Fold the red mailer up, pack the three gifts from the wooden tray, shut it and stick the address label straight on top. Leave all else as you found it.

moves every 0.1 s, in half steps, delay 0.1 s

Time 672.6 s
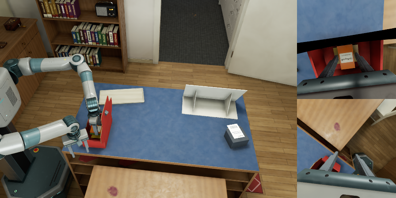C546 R399802439500600500409500458070e330715393 L409842512500600500491500400070e375752587

R508480548500516500500 L494412503
R509476558500520500500 L490396507
R511474562500522500500 L486394520500496500500
R513474562500522500500e528482554 L485396537500488500500
R513474562500522500500 L489410561500462500500
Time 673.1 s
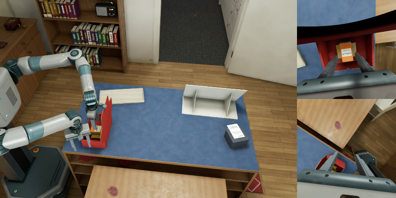C546 R402798450499600501405500470070e335712402 L407824513500600500493500400070e374740592

R513474562499522499500 L492424581500432500500e477448568
R512474564499522499500 L496434593500410500500e471452579
R515474564500522497500 L499440599500402500500e468456579
R518476561501522499500 L502440599499400501500e467462575
R523478558501522499500 L509436595500400500500e467462566
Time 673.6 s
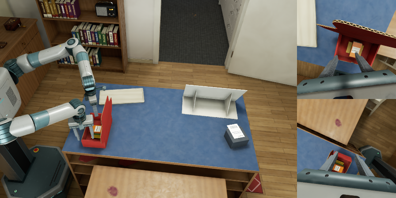C546 R405793462500600500401500484070e338708411 L407809529501600500539499408070e369731605

R532484553500522500500 L519426582500400500500e470458546
R539490549500522500500 L533420565500400500500
R549498536501522499500 L555428544500400500500
R555504525501522499500 L579446526500404500500
R561512511501516499500 L596476510500428500500
